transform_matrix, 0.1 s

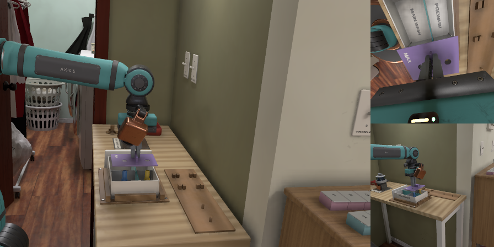R 407 -200 114, 1 1 -100, 92 -39 0, 5. Camera -148 -1137 500, 60 76 -25, 80 -60 9
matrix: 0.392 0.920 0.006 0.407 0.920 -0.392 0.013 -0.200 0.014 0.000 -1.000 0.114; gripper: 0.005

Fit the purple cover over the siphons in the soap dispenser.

matrix: 0.392 0.920 0.003 0.404 0.920 -0.392 0.005 -0.208 0.006 0.001 -1.000 0.098; gripper: 0.000
